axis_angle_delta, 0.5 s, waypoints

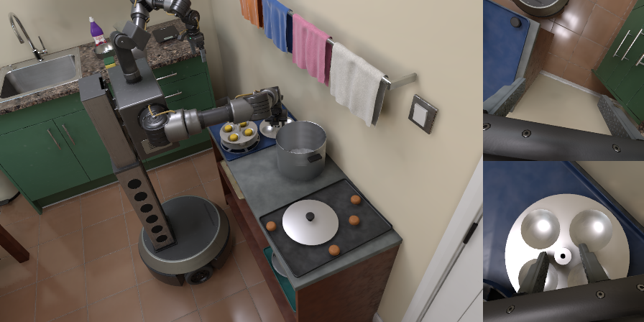R 649 -56 33, 22 36 -91, 85 -53 0, 46. L 412 372 308, 0 0 -100, -16 99 0, 110. Base. Camera 46 -1363 1184, 20 69 -69, 91 -39 -12

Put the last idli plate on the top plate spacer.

right position: 0.0 0.0 0.0; gripper: 0.3
left position: 0.0 0.0 0.0
base: 0.0 0.0 0.0
